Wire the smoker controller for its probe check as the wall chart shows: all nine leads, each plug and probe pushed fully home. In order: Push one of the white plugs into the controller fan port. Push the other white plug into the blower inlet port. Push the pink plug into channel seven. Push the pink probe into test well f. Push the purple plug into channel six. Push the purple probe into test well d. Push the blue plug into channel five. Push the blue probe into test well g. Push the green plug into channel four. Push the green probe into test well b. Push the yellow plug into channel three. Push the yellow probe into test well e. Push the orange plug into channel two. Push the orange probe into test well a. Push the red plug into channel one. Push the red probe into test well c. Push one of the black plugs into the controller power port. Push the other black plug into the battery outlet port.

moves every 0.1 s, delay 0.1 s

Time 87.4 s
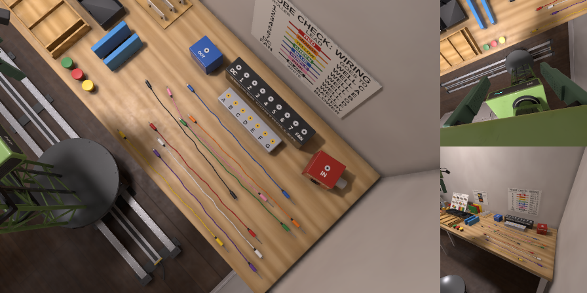C580 R367690339500600500558500418104e307537297

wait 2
R500499500e496503497
Re492507495
Re490510493
Re488513492
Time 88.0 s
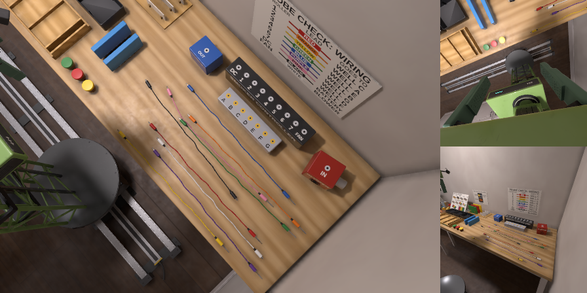C580 R367690339500600500558500418104e305540296

Re486515490
R500499500e484518489
Re484519489
Re485520489
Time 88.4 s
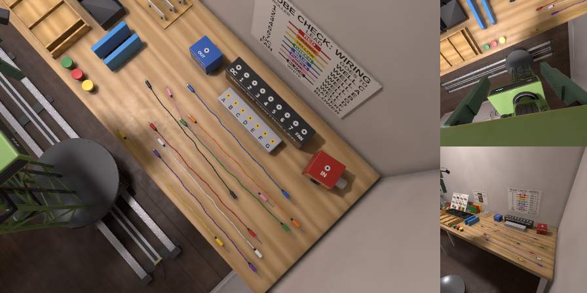C580 R367689339500600500558500418104e298547291

Re485520490
Re486521490
Re486521490
Re488520492
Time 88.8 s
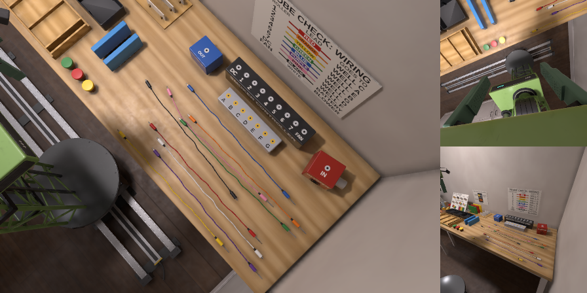C580 R367689339500600500558500418104e292556287

Re490518493
R500501500e492515494
R500501500e494512496
Re496509497
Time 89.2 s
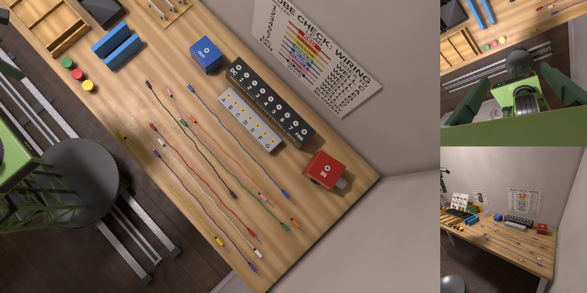C580 R367689339500600500558500418104e288563284

hold
hold
hold
hold
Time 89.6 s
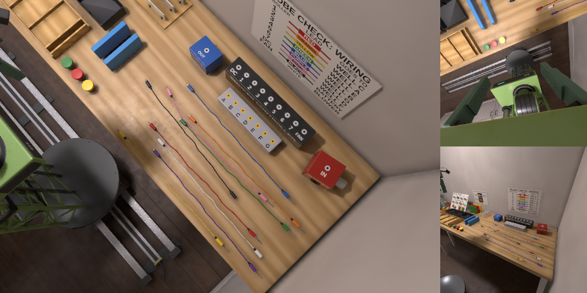C580 R367690339500600500558500418104e288564284

hold
B500500498
B500500491
B500500479
B500500465
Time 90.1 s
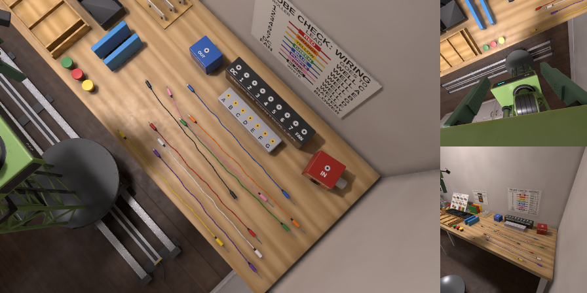C580 R369690336500600500555500417104e288564284

B500500452
B500500442
B500500434
B500500429
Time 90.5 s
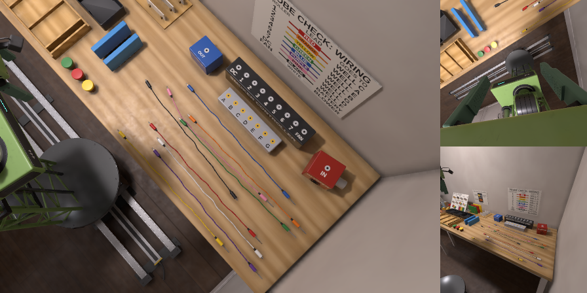C580 R377690322500600500541500409104e288564284

B500500426
B500500425
B500500427
B500500433
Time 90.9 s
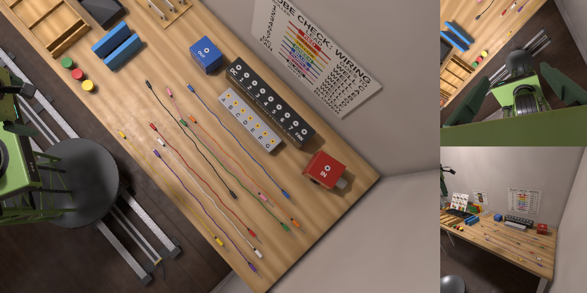C580 R384690301499600500519500402104e289564284

B500500440
B500500450
B500500461
B500500473
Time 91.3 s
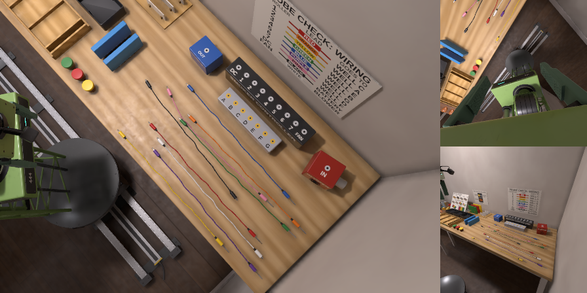C580 R386690286499600500504500400104e289564283

B500500487
hold
hold
B500500500
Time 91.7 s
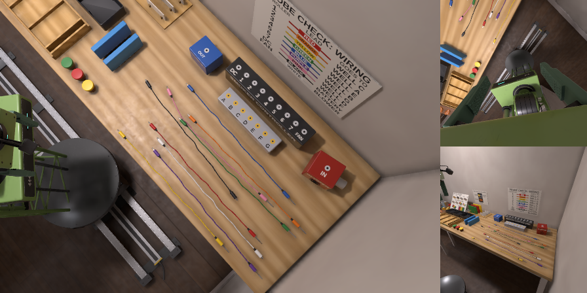C580 R386690284500600500502500400104e289564283

hold
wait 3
R502500501500501501460
R506502503500503503460
R517507507501508509460
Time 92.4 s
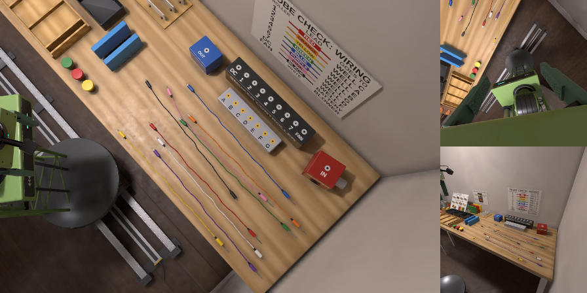C580 R387690284497600500499500400096e292564283

R526513510501512513460
R531518512502513515460
R528519512503514516466
R529520512503514516500
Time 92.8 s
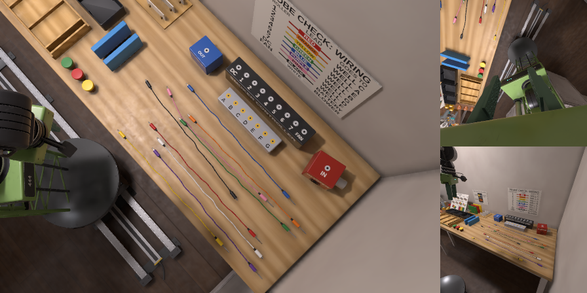C580 R398696289477597505480501402040e322565284

R531522513504514515500
R530522514505515515500
R530521513506515515500
R533522514507515515500
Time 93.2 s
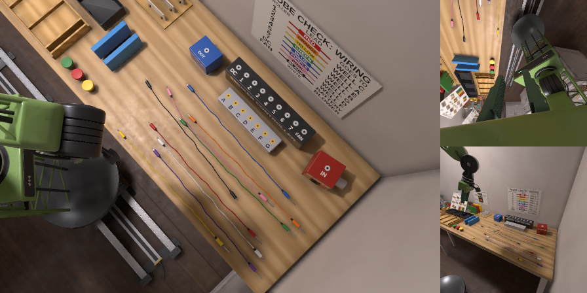C580 R412706295457588519459500409034e354571283

R534523515509515515500
R534524515510516515500
R535525515510517515500
R534528516511517514500
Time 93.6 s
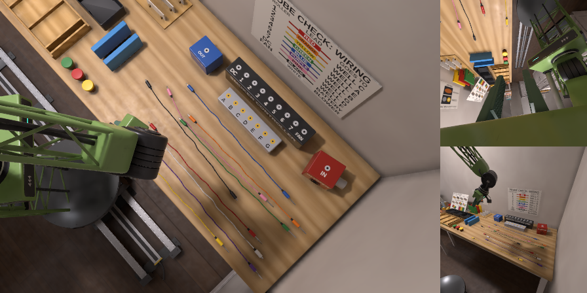C580 R427716301446573542439500421034e384584279

R534532515512516513500
R525534511510512509500
R515536506506507505500
R505536503503504502500
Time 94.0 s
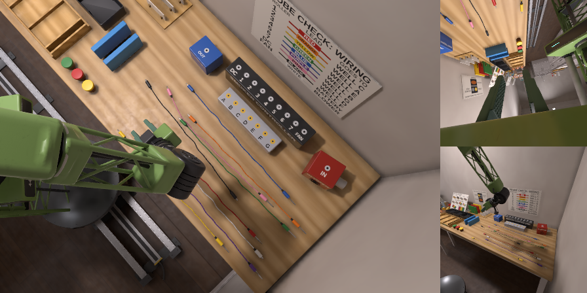C580 R438730306445558560426500433034e407599274

R502537501
R500536500
R500536500
R501537500
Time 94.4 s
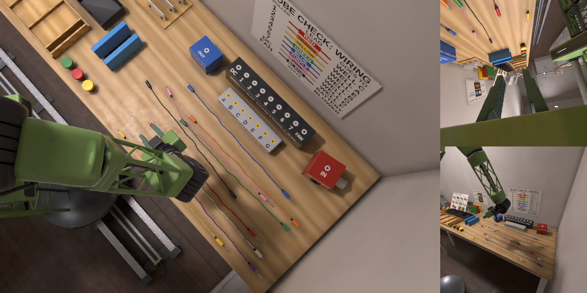C580 R438746306446557562425500434034e419609272

R500537500
R499536500
R500537500
R500537500
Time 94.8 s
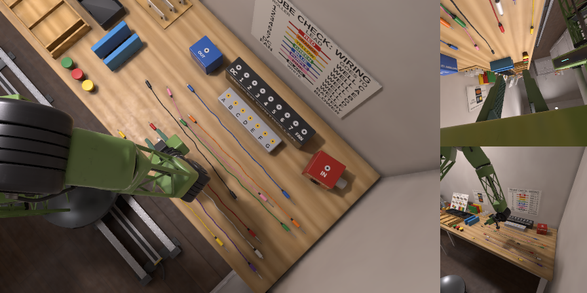C580 R438763306446557562425500434034e429620271

R500536500
R500536500
R501535500
R501532500
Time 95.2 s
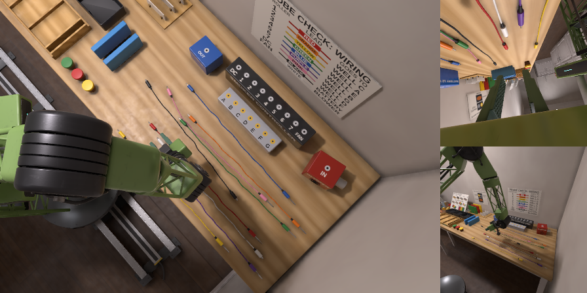C580 R438778306446557562425500434034e439632270

R500528500
R499522500
R500515500
R500508500
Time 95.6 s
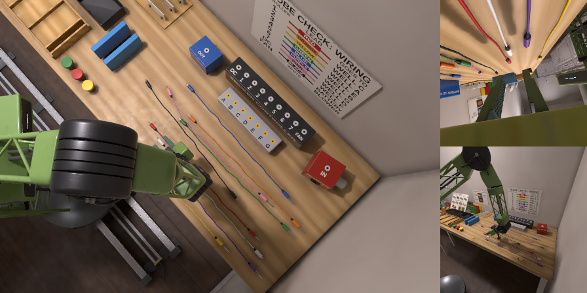C580 R438788306446557562425500434034e445640270

R500504500
R500501500
hold
hold
hold
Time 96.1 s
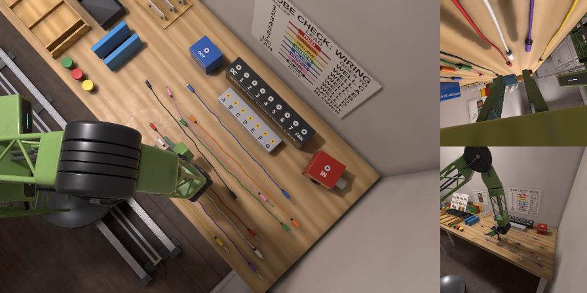C580 R439789306446557562425500434034e446641270

hold
R499502501500500500488
R497505503
R494512506
R493517508
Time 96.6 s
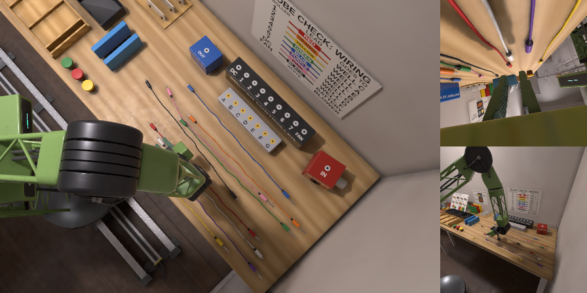C580 R437791307446557562425500434022e447642271

R494519507
R496517504
R498514501
R499511500
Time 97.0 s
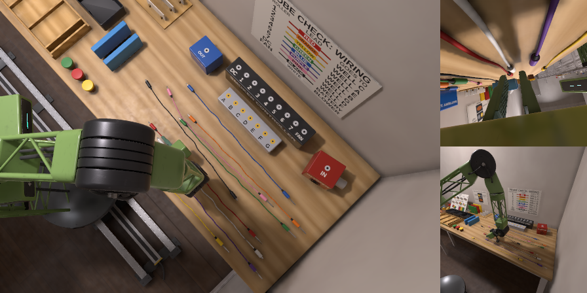C580 R435799310446557562425500434022e451649272

R500506500
R500502500500500500478
R499501501
R499502501
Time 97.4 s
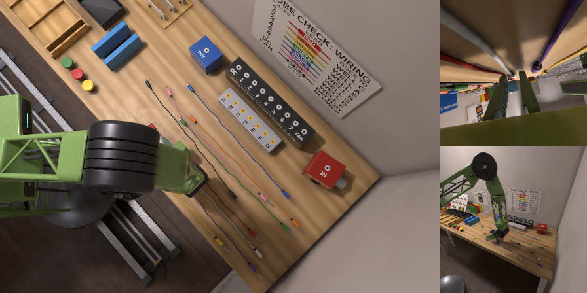C580 R435800310446557562425500434014e452650272

hold
hold
hold
hold
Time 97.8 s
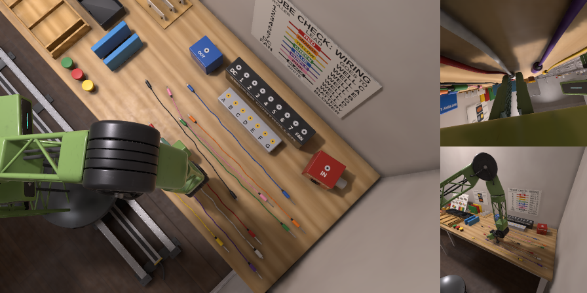C580 R435801310446557562425500434011e452650272

R500498500
R500492500
R501479500499500499500
R504468500498500498500
R514460501496498496500
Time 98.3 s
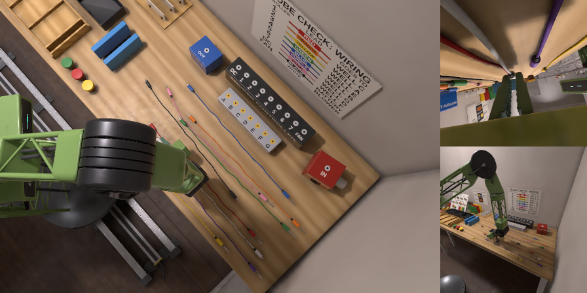C580 R436794310447558561425500434011e447642273

R528457501493496494500
R543455501489494490500
R555455500486493486500
R561456501485493484500
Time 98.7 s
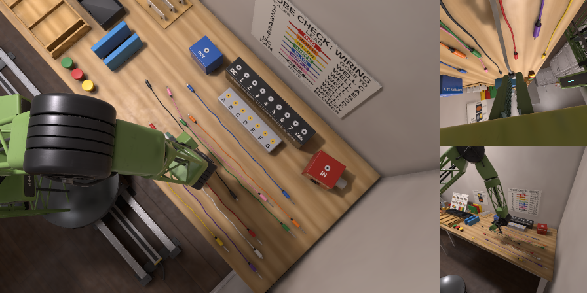C580 R450776310450572549429500429011e433623281

R564458501485493483500
R565465501485492482500
R566474501486492482500
R566486502486492481500
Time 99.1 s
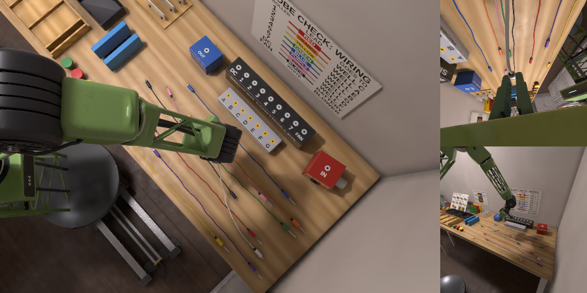C580 R477759310467591526438500421011e424613290

R566495501486492481500
R566500501487492480500
R566502501488492479500
R566502501488492479500
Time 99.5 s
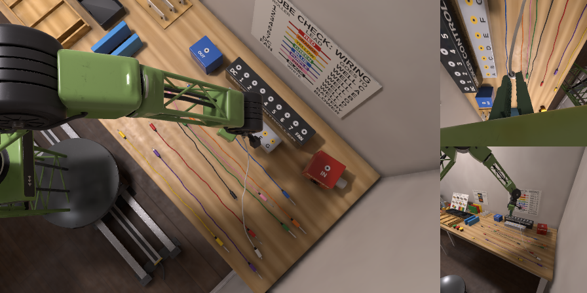C580 R506756310491599505448500415011e426617298

R566502501489492479500
R567502501490492478500
R565501501490492478500
R562502501491492478500
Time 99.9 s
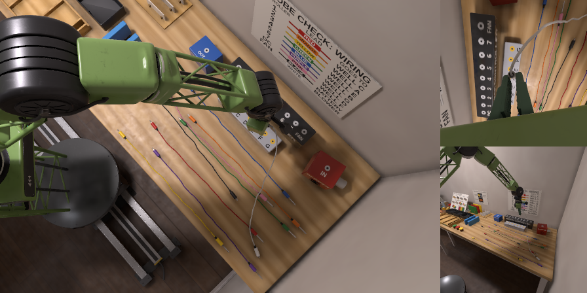C580 R534755310521597490458500409011e432624304

R560502502492492479500
R551504501494493482500
R542510501495494485500
R527520500497496490500
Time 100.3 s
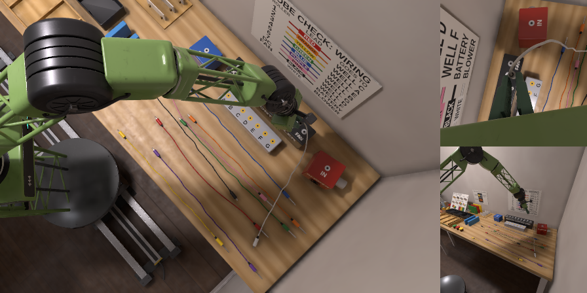C580 R558756311548586484468500405011e438632306

R514529500498498495500
R505534499
R501533500
R499527499
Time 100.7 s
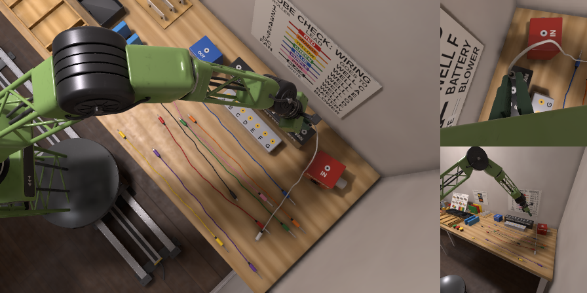C580 R564768311554582483470500405011e444641307

R499520500
R499513500
R500507500
hold
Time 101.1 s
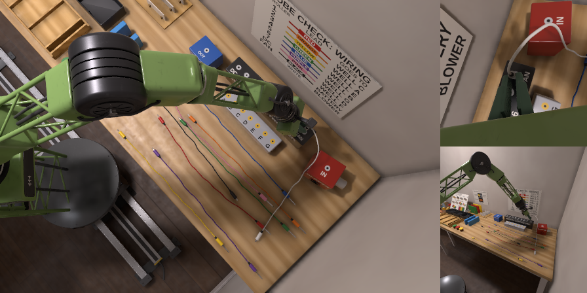C580 R563776311554582483470499404011e447644308

hold
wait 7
R500500499
hold
hold
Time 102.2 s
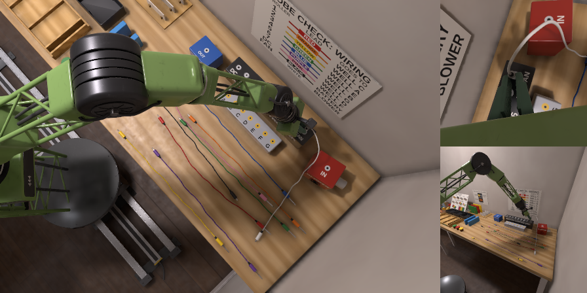C580 R563776310554582483470500405011e447644308

hold
R500500500500500499500
R501500499500500498500
R501500499500500498500
R501501499500500498500
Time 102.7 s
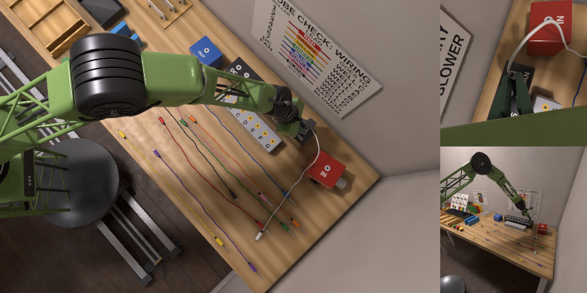C580 R564776310556581483470500405011e447644307

R501503500
R501506500
R500507500
R500506500
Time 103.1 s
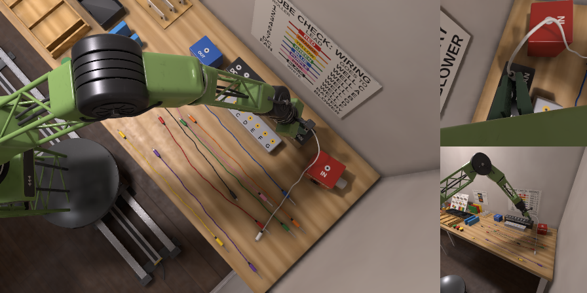C580 R564778310557581483470500405011e447645308

R500504500
R500504499
R500504499
hold
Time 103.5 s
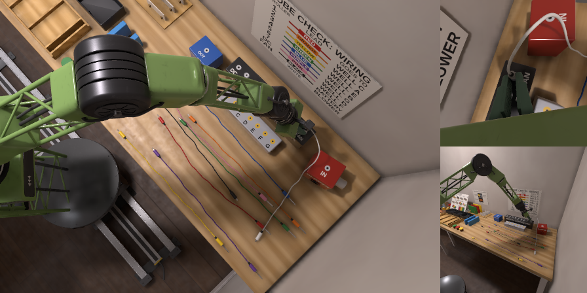C580 R564778310557580483470501404011e448646308

hold
hold
R500505500
R500507500
R500510499
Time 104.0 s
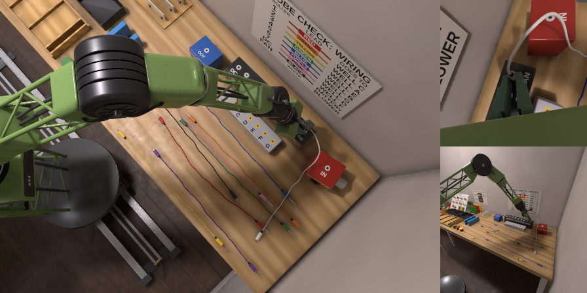C580 R564779310557580483470501404011e448646308

R500511499
R500513499
hold
hold
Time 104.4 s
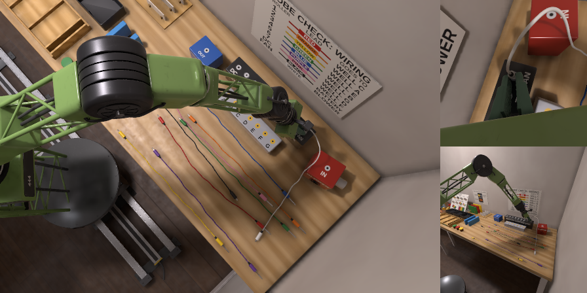C580 R564780310558580483470501404011e448647308

hold
hold
R500506499
R500503499
R500501499
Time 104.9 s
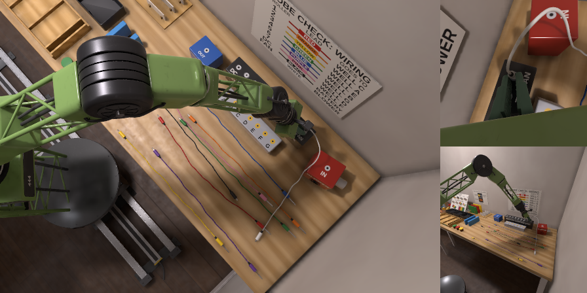C580 R564780310557580483470501404011e448647308

R500499499
hold
hold
R500499500499500500513
